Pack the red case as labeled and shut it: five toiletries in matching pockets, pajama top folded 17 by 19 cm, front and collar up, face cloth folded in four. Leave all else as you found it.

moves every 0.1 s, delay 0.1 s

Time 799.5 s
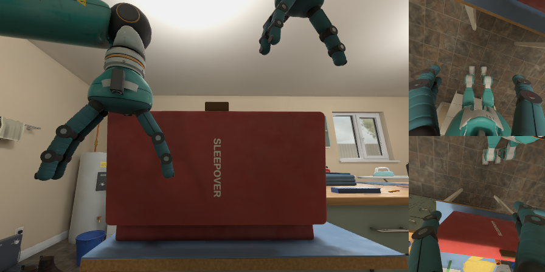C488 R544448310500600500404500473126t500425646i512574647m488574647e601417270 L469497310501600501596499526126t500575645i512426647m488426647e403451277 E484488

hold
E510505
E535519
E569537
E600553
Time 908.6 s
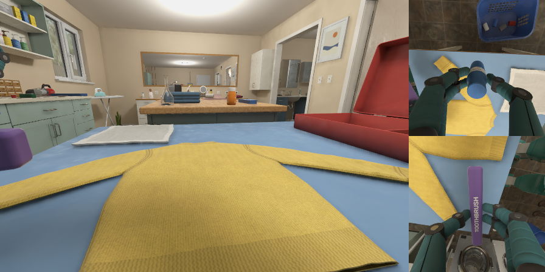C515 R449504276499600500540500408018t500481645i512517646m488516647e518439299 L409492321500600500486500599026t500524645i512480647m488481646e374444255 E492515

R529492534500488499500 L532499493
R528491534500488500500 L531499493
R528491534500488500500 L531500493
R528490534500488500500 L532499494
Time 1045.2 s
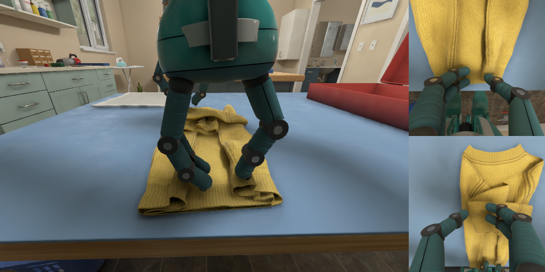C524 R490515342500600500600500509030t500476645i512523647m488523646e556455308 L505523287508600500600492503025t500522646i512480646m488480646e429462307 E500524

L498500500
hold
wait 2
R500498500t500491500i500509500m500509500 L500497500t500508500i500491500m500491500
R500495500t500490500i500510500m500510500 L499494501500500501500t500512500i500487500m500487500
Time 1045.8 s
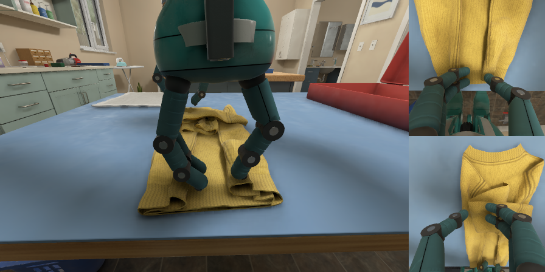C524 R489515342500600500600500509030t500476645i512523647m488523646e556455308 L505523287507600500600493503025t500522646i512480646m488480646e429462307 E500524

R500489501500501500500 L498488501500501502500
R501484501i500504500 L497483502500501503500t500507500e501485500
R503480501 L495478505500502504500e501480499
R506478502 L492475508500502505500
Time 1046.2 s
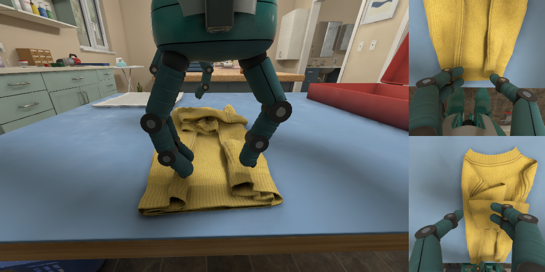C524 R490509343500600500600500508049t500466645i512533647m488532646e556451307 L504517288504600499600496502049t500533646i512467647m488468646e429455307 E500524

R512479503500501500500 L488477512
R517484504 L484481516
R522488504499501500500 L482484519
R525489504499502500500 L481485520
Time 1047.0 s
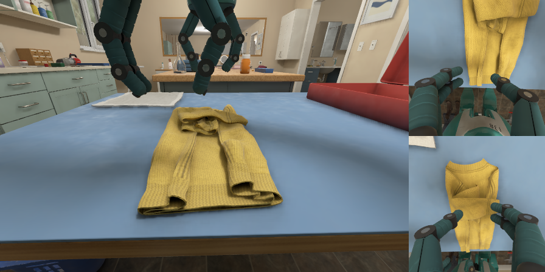C524 R507496346500600500600500505050t500466645i512533647m488533646e570445305 L489501302500600500600500500050t500534646i512467647m488467646e413448301 E500524

R526490505 L480486520
R526490504500501500500 L481486520
R526490504500502500500e518493495 L481485520
R527490505e516492493 L480485521
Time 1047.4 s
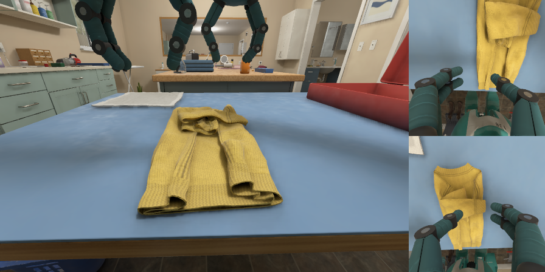C524 R517492348500600500600500503050t500466645i512533647m488533646e577444304 L482495310501600499600499500050t500534646i512467647m488467646e408447299 E500524

R527490505500501500500 L480486521
R526491504499502500500 L481487520500500501500
R521489504 L484487517
R517493503500501499500 L487491513
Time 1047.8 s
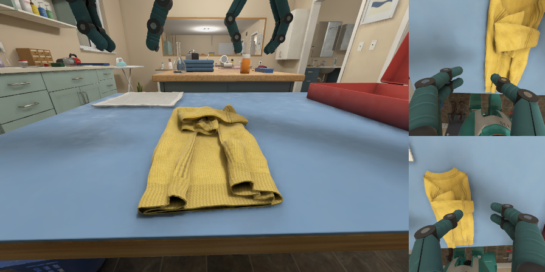C524 R529488350499600500600501500050t500466645i512533647m488533646e585441301 L473489319500600499600500500050t500534646i512467647m488467646e404445296 E500524

R511496502 L491494509
R507497502 L495496505
L498498503
R501500500
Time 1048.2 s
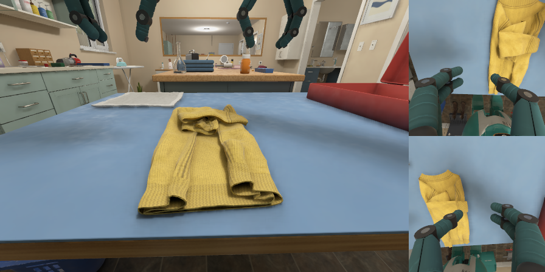C524 R534486351500600500600500500050t500466645i512533647m488533646e587441300 L469486323500600500600500500050t500534646i512467647m488467646e402444295 E500524

hold
hold
L502502498t500496500i500504500m500504500
L504503497t500488500i500512500m500512500
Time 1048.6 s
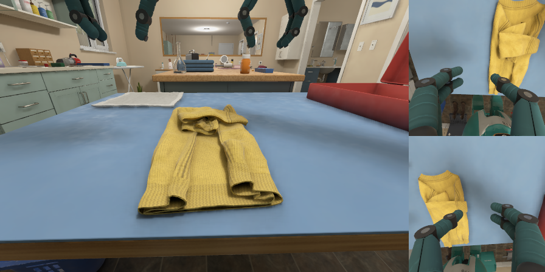C524 R534486351500600500600500500050t500466645i512533647m488533646e587441300 L469486323500600500600500500049t500534646i512467647m488467646e402444295 E500524

L507505496t500488500
L510508494t500487500i500512500m500512500
L515512490t500487500i500512500m500512500e508499504
L518514488500500501500t500494500i500505500m500505500e510501506
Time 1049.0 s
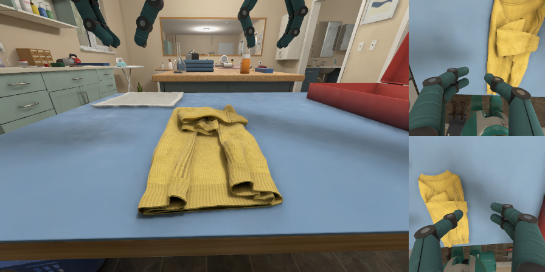C524 R534486351500600500600500500050t500466645i512533647m488533646e587441300 L474489320500600500600500500021t500519646i512481647m488481647e404444296 E500524

L519514488t500494498i500505499m500505499
L520514488t500497500i500503500m500503500
L519514487t500495498i500504499m500503499
L519515487t500489495i500509497m500508497
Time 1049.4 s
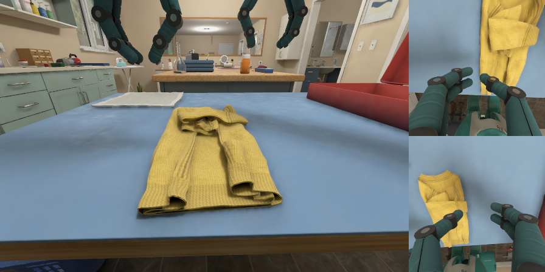C524 R534486351500600500600500500050t500466645i512533647m488533646e587441300 L481495316499600500600501500011t500513645i512485646m488486646e409446299 E500524

L519515488500500501500t500499500i500502500m500502500
L519514488t500497499i500502499m500503499
L519514488t500493497i500506498m500506498
L519515487t500502501i500499501m500499501
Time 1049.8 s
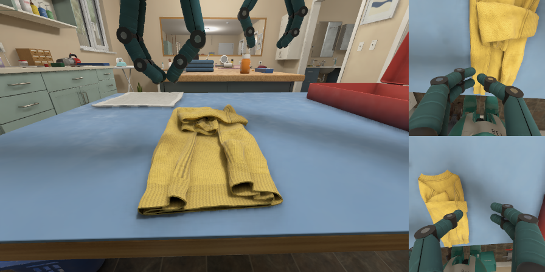C524 R534486351500600500600500500050t500466645i512533647m488533646e587441300 L490502310498600500600502500000t500507643i512490645m488490645e417449303 E500524

L519515487500501500500t500497499i500504499m500503499
L519514488t500506503i500496502m500496502
L517515489501500501500t500505503m500498502
L515517490i500497502
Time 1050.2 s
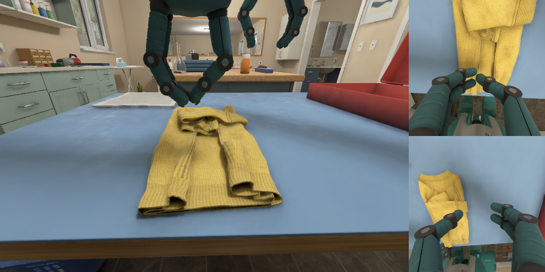C524 R534486351500600500600500500050t500466645i512533647m488533646e587441300 L497508305497600500600503500000t500507643i512491645m488491645e423452305 E500524

L511520492
L507522494
L504524496t500501500e504512502
L502525498e502511501
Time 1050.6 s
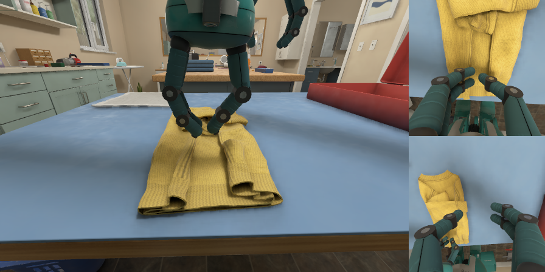C524 R534486351500600500600500500050t500466645i512533647m488533646e587441300 L502517302496600501600504500005t500511646i512489647m488489647e429456307 E500524

L500522499
L500517499
R500501500 L500512500
L500507500
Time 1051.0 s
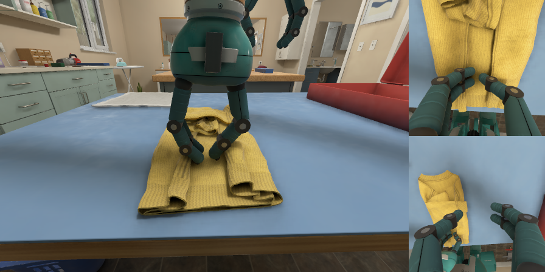C524 R534486351500600500600500500050t500466645i512533647m488533646e587441300 L502526301496600501600504500006t500512645i512489647m488489647e430462307 E500524

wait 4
Lt500502501
hold
L499503499
L499503498
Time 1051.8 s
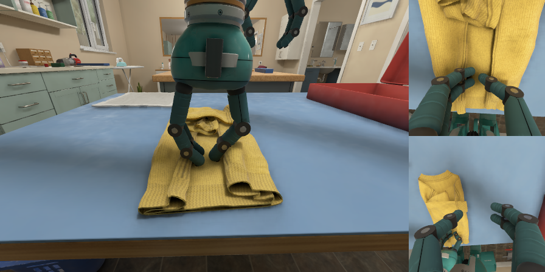C524 R534486351500600500600500500050t500466645i512533647m488533646e587441300 L502526301497600501600503500005t500511645i512489647m488489647e430462307 E500524

L499503496
L499503495
L500503493t500503502
L500503492m500499500
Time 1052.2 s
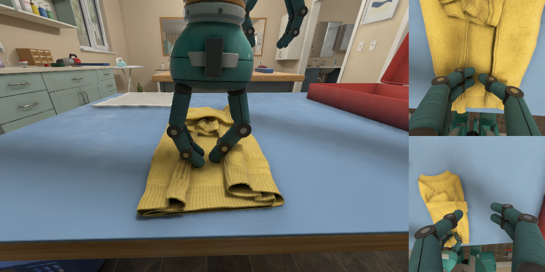C524 R534486351500600500600500500050t500466645i512533647m488533646e587441300 L502526300497600501600503500005t500511645i512489647m488489647e430462307 E500524

L499503491
L499503491
L499503492i500500499
L499503492t500504501
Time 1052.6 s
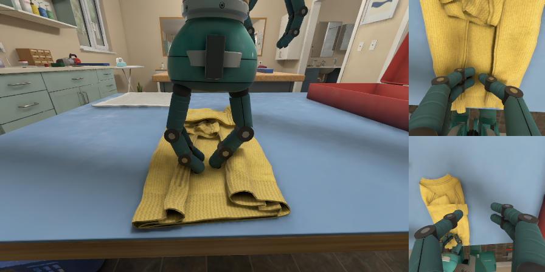C524 R534486351500600500600500500050t500466645i512533647m488533646e587441300 L502526297497600501600503500005t500511645i512489647m488489647e430462307 E500524

L499503491
L500503491
L500503491i500500501
L499503492t500504502
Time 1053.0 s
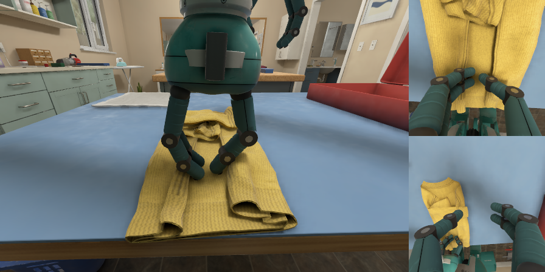C524 R534486351500600500600500500050t500466645i512533647m488533646e587441300 L502526294497600501600503500006t500512645i512489646m488489647e431462307 E500524

L499503492
L500503492
L500503493
L499503494
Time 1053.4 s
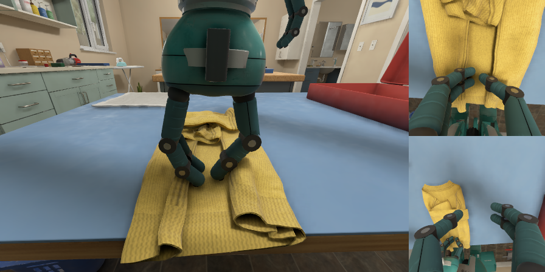C524 R534486351500600500600500500050t500466645i512533647m488533646e587441300 L502526291497600501600503500006t500512645i512489647m488489647e431462307 E500524

L499503496
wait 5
Li500499500
Rt500497500i500503500m500503500 L499502498t500509502i500493500m500494500
R499501500500502500500 L499500498499500500500t500520501i500482499m500486500
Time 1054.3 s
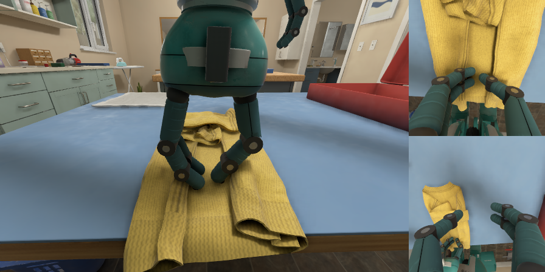C524 R534486351500600500600500500050t500466645i512533647m488533646e587441300 L502526290497600501600503500006t500512646i512489647m488489647e432462307 E500524

R498502500500504500500i500503500 L500495499499499500500t500532499i500476499m500478500
R497503500500506501500 L500488501500497499500t500534497i500480500m500479500
R497504501500509501500 L500480502500496499500t500519498m500486500
R495506501500512500500 L499475504500495498500t500501500
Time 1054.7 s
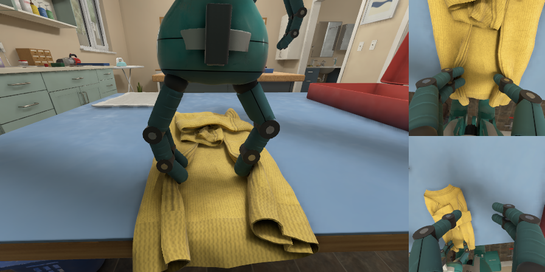C524 R533487351499600500600501490055t500463645i512535647m488535646e587441300 L502521290498600500600502504063t500546644i512466646m488467647e431460307 E500524

R493508500499514500500 L498474508500492498500t500496501i500502500m500503500
R493508500499515501500 L495479513500488499500t500488500i500508499m500510499
R494508501500515501500 L493485518500485500500t500496500i500499500m500499500e488489497
R494508501500515500500 L492489522500483500500t500496500e489489496
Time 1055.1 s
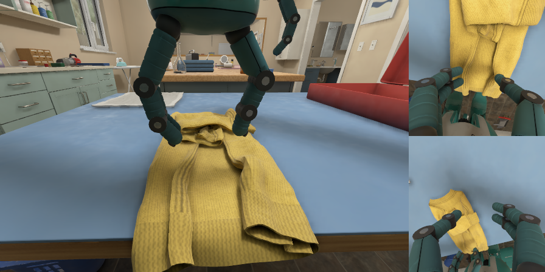C524 R530490351499600499595501469055t500463645i512536647m488535646e585442301 L500512295500600500598500520051t500538645i512469646m488471646e426454306 E500524

R493508500499515500500 L491492523500483500500
R493508500499516501500 L491493523500484500500
R494509500500516501500 L491493523500484500500
R494507500500515501500 L492491523500483500500
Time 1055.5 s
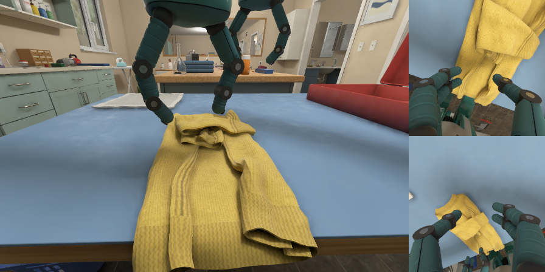C524 R528494351498600498586501450055t500463645i512536647m488535646e584444302 L497510304500600500591500541056t500537645i512464646m488465647e423453305 E500524

R493507500500515500500 L491492523500483500500
R493507501499515500500 L491493523501484500500
R493507501499515501500 L491493524501484500500
R494508500500515501500 L492495524500483500500
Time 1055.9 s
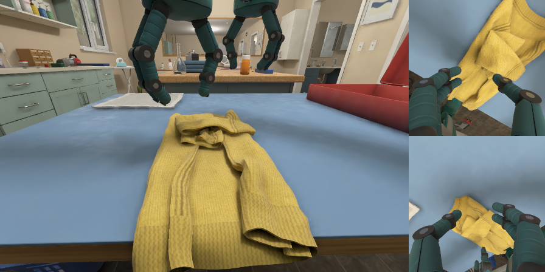C524 R524498351496600498571501429055t500463645i512536647m488535646e582445303 L493506315501600500576499565056t500537645i512464646m488465647e419451303 E500524

R494508500500515500500 L494498524500483500500
R494508500500515500500 L495501523500484500500
R493508500500515501500 L495503524500484499500
R493507500499515501500 L495504524500484498500
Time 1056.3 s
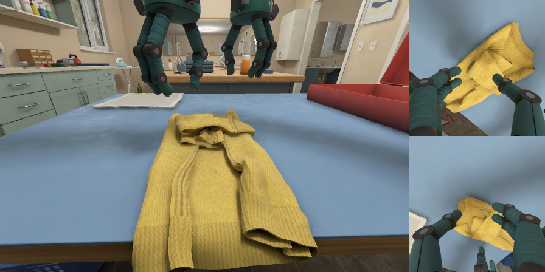C524 R522501351496600499555501417055t500463645i512536647m488535646e581446303 L490505324501600500560500580056t500537645i512464646m488465647e418451303 E500524

R494507500499515501500 L496504524500484499500
R494507501500515501500 L496504524499484499500
R493508501500515500500 L496504524499483499500
R493508500499515500500 L495504524500483498500
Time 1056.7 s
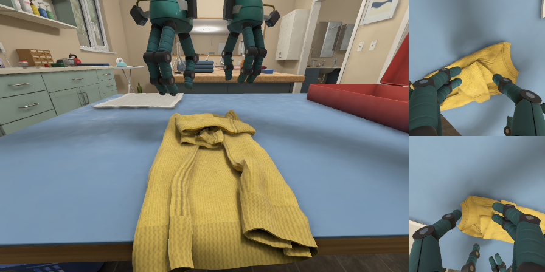C524 R519504351494600499532501405055t500463645i512536647m488535646e579448304 L488507336504600499535500594056t500537645i512464646m488465647e419453304 E500524

R493508500499515501500 L495503524501484498500
R494507500500515501500 L496503524500484499500
R494507500500514500500 L497504523500484499500
R495506500500512500500 L497504519500487499500
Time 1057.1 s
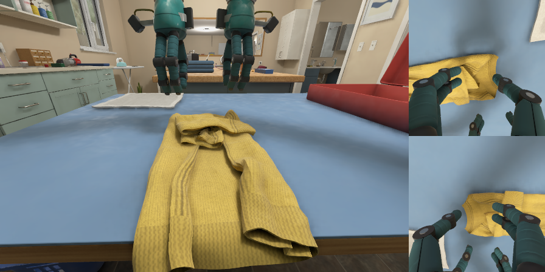C524 R516507351493600500510500401055t500463645i512536647m488535646e577449305 L487508347506600500511500599056t500537645i512464646m488465647e422455305 E500524

R496505500500509501500 L497502514500490499500
R497503500500506501500 L498501509500494500500
R499502500500503500500 L499501505500497500500
R499500500500501500500 L500500503
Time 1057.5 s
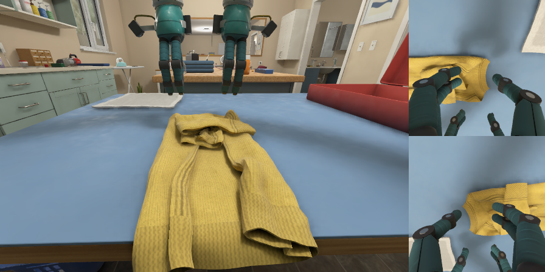C524 R515509352493600500500500400055t500463645i512536647m488535646e577450305 L486509351507600500501500600056t500537645i512464646m488465647e423455305 E500524

hold
R500500500
hold
hold
R500501500t500501500i500498500m500499500 L500502500500499500500t500499500i500501500m500502500
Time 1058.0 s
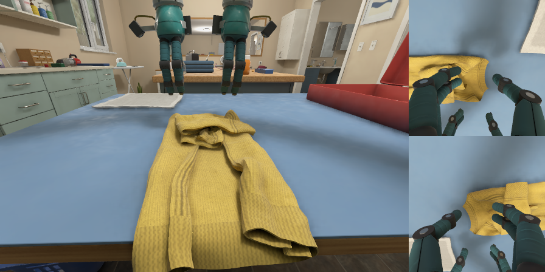C524 R514509352493600500500500400055t500463645i512536647m488535646e577450305 L486509352507600500501500600056t500537645i512464646m488465647e423455305 E500524

R500503500t500503500m500498500 L500504500t500497500i500502500
R500507500499500499500t500509499i500493499m500493500 L500507499t500490499i500507499m500508499
R500510500t500503500i500498500m500498500 L500510499499500500500t500497500i500502500m500502500
R500514500499500500500t500509499i500492499m500493499 L500514500t500490498i500508499m500508499
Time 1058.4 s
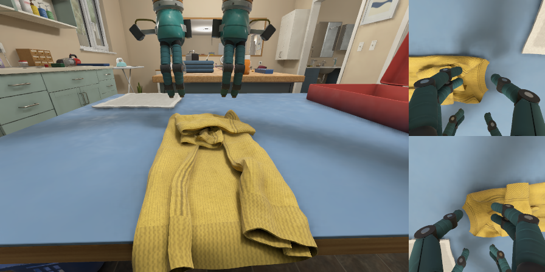C524 R514511351493600499500499400047t500468645i512532646m488532646e577451305 L486511351507600500500500600047t500532645i512468646m488468646e423456305 E500524

R500517500498500500500t500497500i500502500m500502500 L501517500499500501500t500503501i500499501m500498501
R500518500 L501518500498500501500
R499518500499500499500t500495501m500503501 L501518500
R499518499499500499500e494505503 L501518500499500500500i500498500m500498500
